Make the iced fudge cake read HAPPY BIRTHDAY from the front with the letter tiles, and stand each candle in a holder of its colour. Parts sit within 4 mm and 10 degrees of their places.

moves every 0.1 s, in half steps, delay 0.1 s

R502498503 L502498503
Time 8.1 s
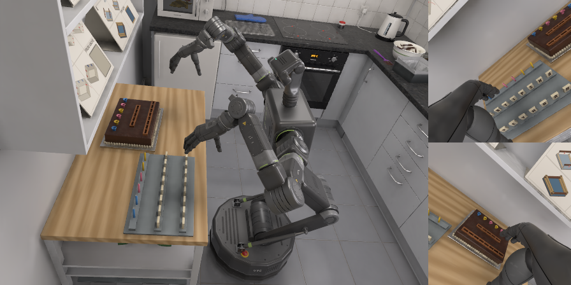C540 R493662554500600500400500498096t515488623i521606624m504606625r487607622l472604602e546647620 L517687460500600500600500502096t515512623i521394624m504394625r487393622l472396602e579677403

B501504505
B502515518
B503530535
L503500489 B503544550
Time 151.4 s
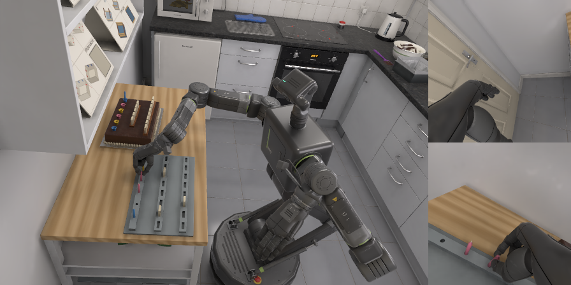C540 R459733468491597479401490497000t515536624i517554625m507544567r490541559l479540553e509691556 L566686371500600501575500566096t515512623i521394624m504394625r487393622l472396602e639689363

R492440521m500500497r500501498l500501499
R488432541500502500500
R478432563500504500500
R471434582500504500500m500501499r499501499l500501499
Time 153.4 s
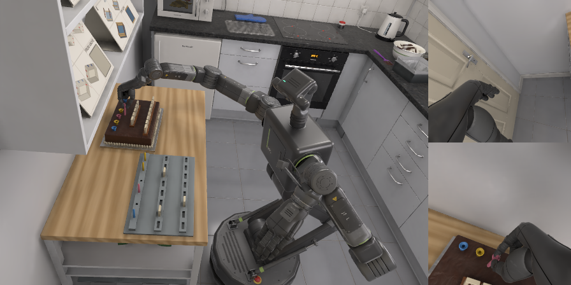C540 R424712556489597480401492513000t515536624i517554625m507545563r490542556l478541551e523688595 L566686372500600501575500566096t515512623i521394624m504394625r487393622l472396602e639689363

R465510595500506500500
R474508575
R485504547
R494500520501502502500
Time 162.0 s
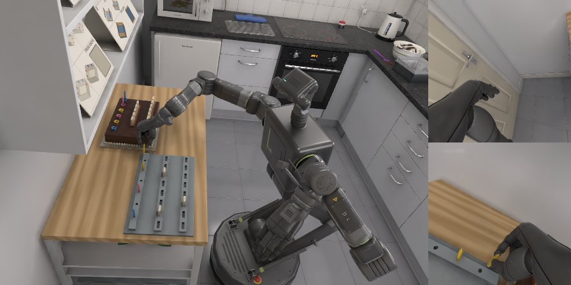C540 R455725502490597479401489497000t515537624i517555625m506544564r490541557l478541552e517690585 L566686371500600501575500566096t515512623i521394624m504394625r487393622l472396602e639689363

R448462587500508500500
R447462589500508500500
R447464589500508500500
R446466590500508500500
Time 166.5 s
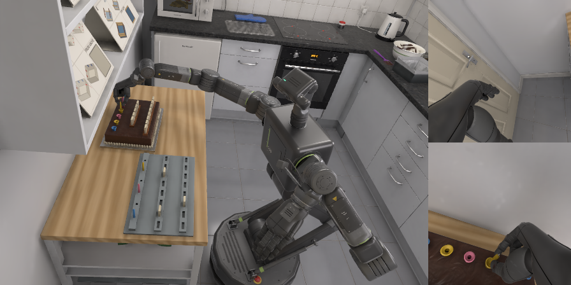C540 R417721568491597479402495518002t515534624i517558625m506545563r490542556l478542551e521691592 L566686372500600501575500566096t515512623i521394624m504394625r487393622l472396602e639689363

R503486501t500497500i499505500m500499508l501498505
R502466499l501500503
R506448487m500501504r500500502l500500503
R513442468m500500502r500500502l500500502
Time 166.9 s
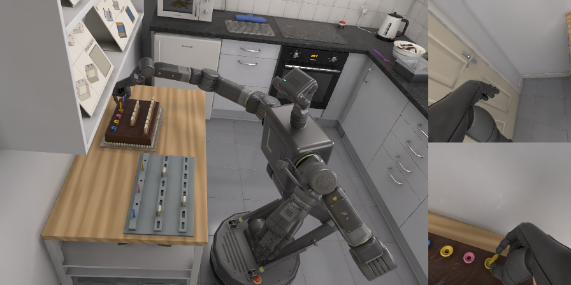C540 R417719568491597479402495518009t515530624i516564625m507543571r490541562l478540556e521690592 L566686372500600501575500566096t515512623i521394624m504394625r487393622l472396602e639689363

R523458443500498500500m500500502e499476498
R530480420500494500500r500500502l500500501
R537500404500494500500m500500502l500500501
R540504397501494502500r500500502
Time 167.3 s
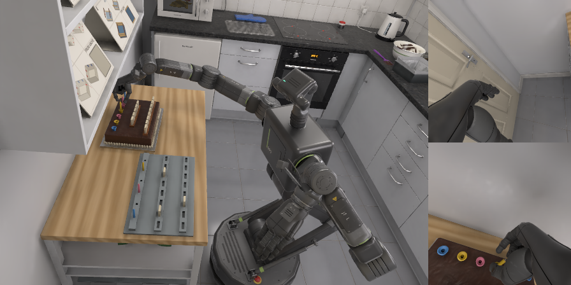C540 R422711555492597479401495515009t515529624i516565625m507543573r490541565l478540558e521686591 L566686372500600501575500566096t515512623i521394624m504394625r487393622l472396602e639689363

R540508395501494502500
R540508395499494503500l501499501
R539508396498494501500
R540508395500494500500
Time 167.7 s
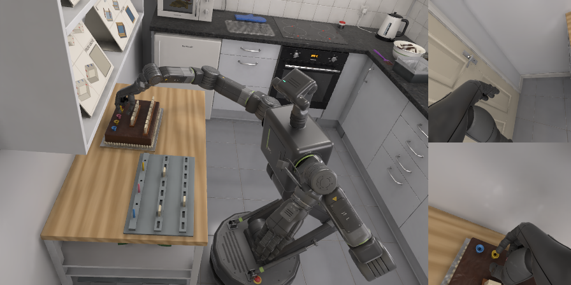C540 R430713534491597479401493512009t515529624i516564625m507543574r490541566l479539559e519686588 L566686372500600501575500566096t515512623i521394624m504394625r487393622l472396602e639689363

R539510396500494500500
R539510396501494502500
R540508397500494500500
R541508396500494500500
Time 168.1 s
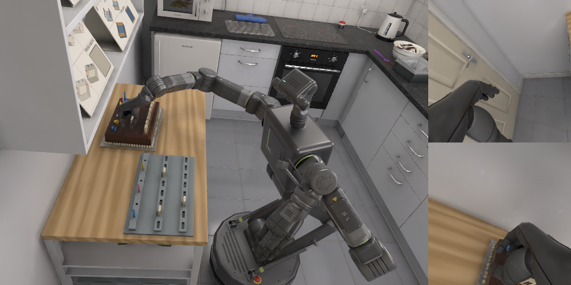C540 R437715513491597479401492508009t515529624i516564625m507543574r490541566l479539559e515686580 L566686371500600501575500566096t515512623i521394624m504394625r487393622l472396602e639689363

R540508397498494501500
R540508397499494503500
R540508397499494503500
R540510395501492502500e485490431
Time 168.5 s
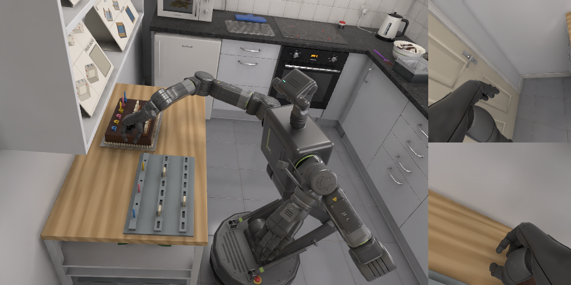C540 R445717492491597479400491504009t515529624i516564625m507543574r490541566l479539559e512685569 L566686371500600501575500566096t515512623i521394624m504394625r487393622l472396602e639689363

R540514397501494502500
R538516398501494502500
R537522401
R537528401498496501500
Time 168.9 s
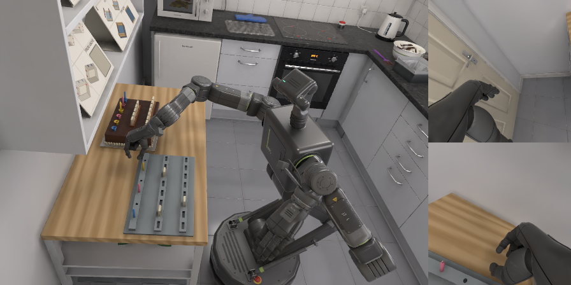C540 R452720473491597479400491500009t515529624i516564625m507543574r490541566l479539559e510684557 L566686371500600501575500566096t515512623i521394624m504394625r487393622l472396602e639689363

R533528413498496501500
R527524434
R518514461
R509506485
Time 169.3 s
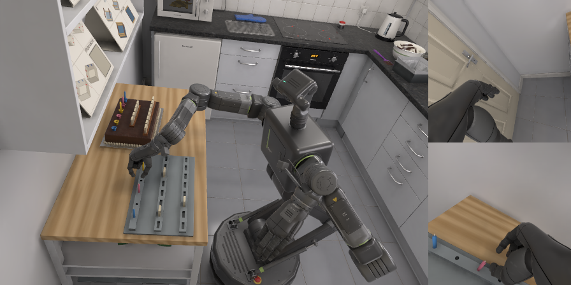C540 R459726455491597479401490497009t515529624i516564625m507543574r490541566l479539559e509686543 L566687371500600501575500566096t515512623i521394624m504394625r487393622l472396602e639689363

hold
R500498504500498500500
hold
hold
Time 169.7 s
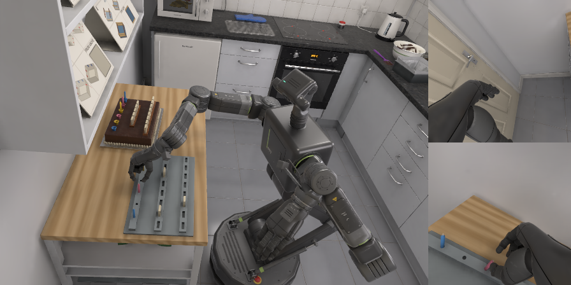C540 R460727453491597479401490497009t515529624i516564625m507543574r490541566l479539559e510687541 L566686372500600501575500566096t515512623i521394624m504394625r487393622l472396602e639689363

R501514502
R500532500499500503500t500502500i500499500
R501542502t500504500i500497500
R501538502
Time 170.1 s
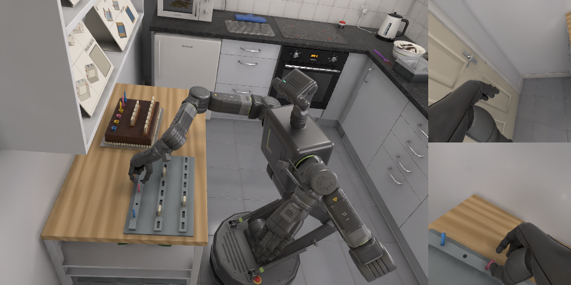C540 R459730453491597479401490496009t515530624i516564625m507543574r490541566l479539559e509688541 L566686371500600501575500566096t515512623i521394624m504394625r487393622l472396602e639689363

R501522502t500504500i500497500
Rt500503500i500496500
Rt500503500
R502498503t499503500i500496500
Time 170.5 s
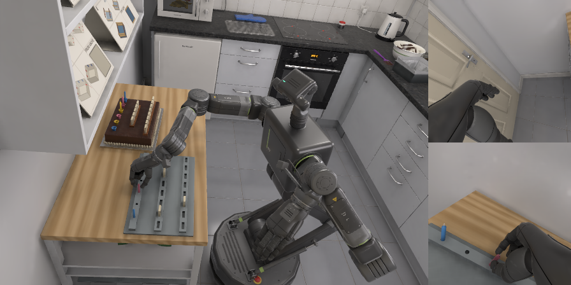C540 R459735453490597479401489496002t516535624i516561625m507543574r490541566l479539559e509691541 L566686371500600501575500566096t515512623i521394624m504394625r487393622l472396602e639689363

Rt499503500i500496500
Rt500504500i501496500
Rt500501499i500499499
Rt501505498i501495498m500500498r500500498l500500499
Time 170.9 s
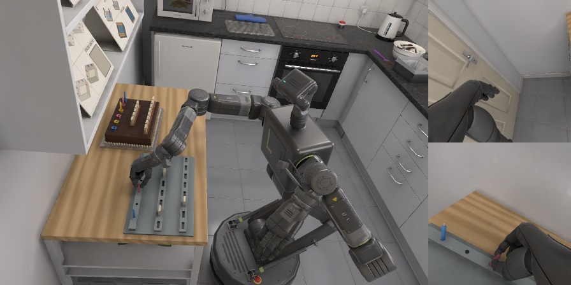C540 R459735453490597479401489496000t515537625i516557626m507543574r490541566l479539559e509691541 L566686371500600501575500566096t515512623i521394624m504394625r487393622l472396602e639689363

Rt501509497i501491497m500500497r500500497l500500497
Rt501509497m500500497l501500497
Rt501509497i502491497m500500497r500500497
Rt501510497m500500497r500500497l501501498
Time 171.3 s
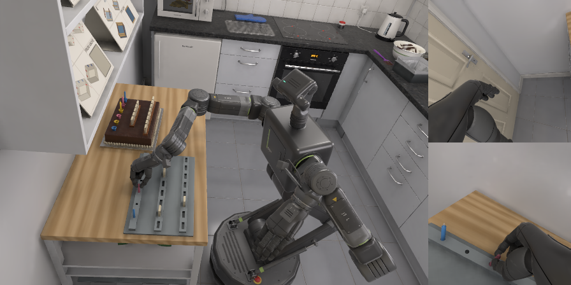C540 R459735453490597479401489496000t515538624i516556625m507544572r490541564l479539557e509691541 L566686371500600501575500566096t515512623i521394624m504394625r487393622l472396602e639689363

Ri502490496m500500497l500500498
Rm500500497r500500497l500500498
Rm500500497l500500498
Rm500500497r499500497l500501498
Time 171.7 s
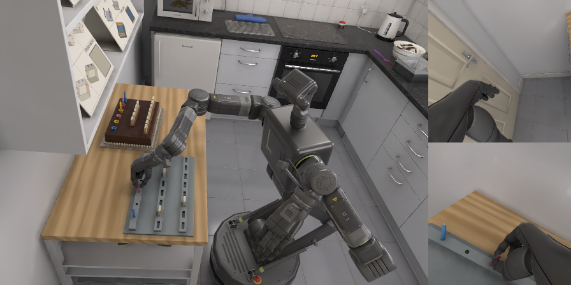C540 R459735453490597479401489496000t515538624i517556625m507544567r491540560l479540554e509691541 L566686371500600501575500566096t515512623i521394624m504394625r487393622l472396602e639689363

Rm500500497l500501498
R500494504
R502490503t502510497m500501498r500501498l500501499
R502484503
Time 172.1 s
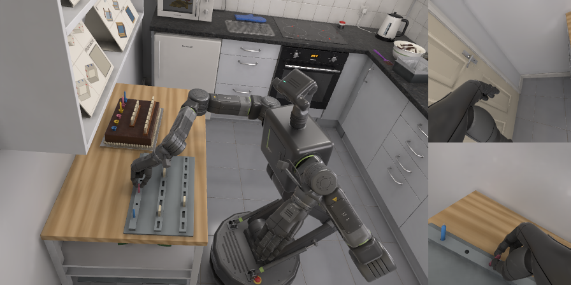C540 R459735453490597479401489496000t515538624i517556625m507544564r490540558l479541552e509691542 L566686371500600501575500566096t515512623i521394624m504394625r487393622l472396602e639689363

R501480502
R500470504i501491497r500502499l500501499
R498456508
R491448527
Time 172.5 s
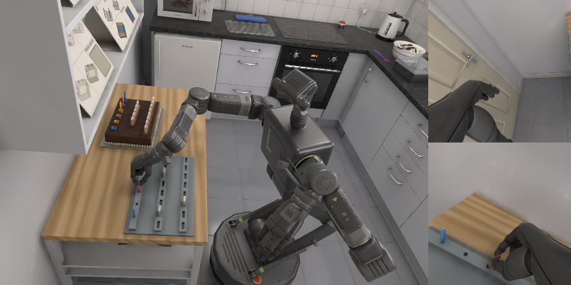C540 R459729453490597479401489497000t515538624i517556625m507545563r490543556l478542551e509688542 L566686371500600501575500566096t515512623i521394624m504394625r487393622l472396602e639689363

R481452549
R469464576500502500500
R462476594
R457484605
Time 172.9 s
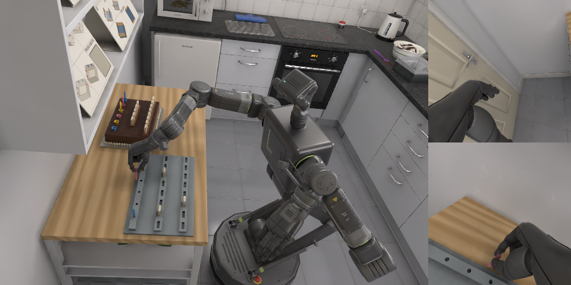C540 R455723464490597479401489497000t515538624i517556625m507545563r490543556l478542551e509685549 L566686371500600501575500566096t515512623i521394624m504394625r487393622l472396602e639689363

R456486607499500498500
R458488606
R458488606
R456488607500502500500
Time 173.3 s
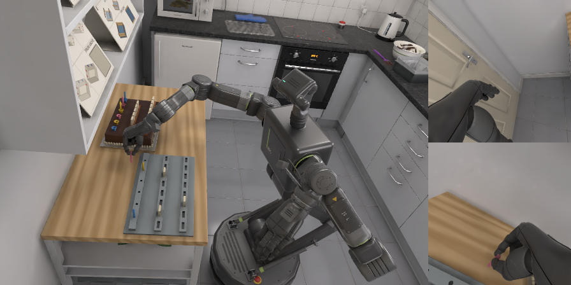C540 R446720484491597478401490497000t515538624i517556625m507545563r490543556l478542551e511686564 L566686371500600501575500566096t515512623i521394624m504394625r487393622l472396602e639689363

R456486607
R456486607
R456486607
R456488607500502500500
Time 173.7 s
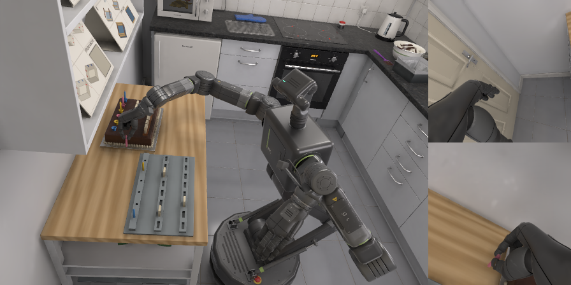C540 R435718508491597478401490498000t515538624i517556625m507545563r490543556l478542551e515687579 L566686371500600501575500566096t515512623i521394624m504394625r487393622l472396602e639689363

R458488606
R458488606
R456486607
R456488607500502500500
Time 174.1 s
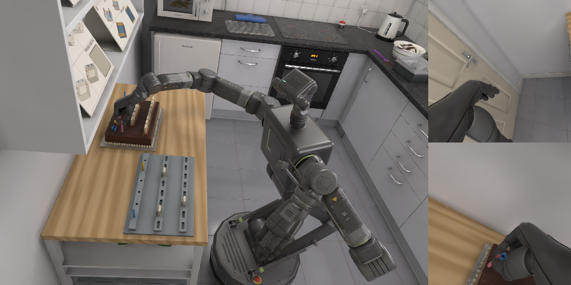C540 R426716529491597479400490499000t515538624i517556625m507545563r490543556l478542551e518688586 L566686371500600501575500566096t515512623i521394624m504394625r487393622l472396602e639689363

R457490605
R463494592
R473498574
R484498546
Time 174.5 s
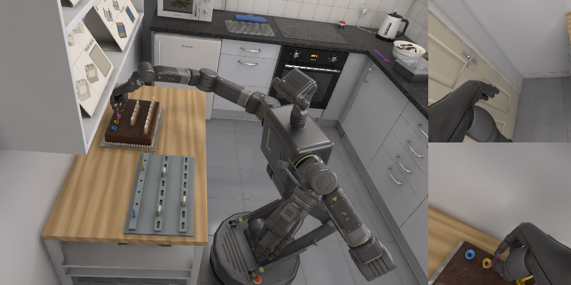C540 R418715548491597478400491500000t515538624i517556625m507545563r490543556l478542551e518688587 L566686372500600501575500566096t515512623i521394624m504394625r487393622l472396602e639689363

R492498521500502500500
hold
hold
hold
